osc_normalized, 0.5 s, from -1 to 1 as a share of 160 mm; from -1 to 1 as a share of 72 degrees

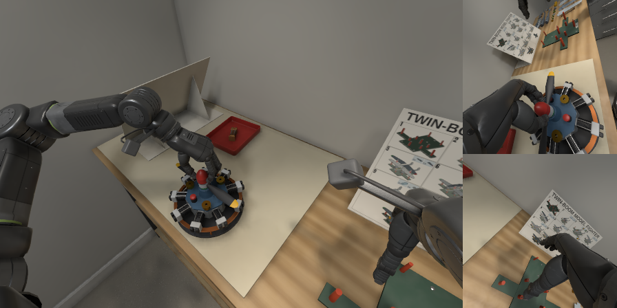R 528 -231 1073, 0 0 -100, 100 0 0, 96, tips 15 -12 123, 21 106 124, 4 106 125, -13 107 122, -28 104 102. L 478 162 989, 0 0 -100, -55 84 0, 24, tips 15 -27 124, 23 -66 125, 6 -65 125, -11 -43 56, -22 -42 51. Base. Camera 282 -162 1398, 51 53 -68, 67 -74 -8

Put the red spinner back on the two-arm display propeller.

[0.003, -0.003, -0.002, 0.000, 0.000, 0.000, -1.00, 0.000, 0.000, 0.000, 0.000, 0.000, 0.000, 0.000, 0.000, 0.000, 0.000, 0.000, 0.000, 0.000, 0.000, 0.000, -0.001, 0.000, 0.000, -0.004, 0.000, -0.325, 0.45, -0.006, 0.086, 0.019, 0.002, -0.053, 0.012, -0.002, -0.048, 0.012, 0.000, 0.000, 0.000, 0.000, 0.000, 0.000, 0.000, 0.000, 0.000]
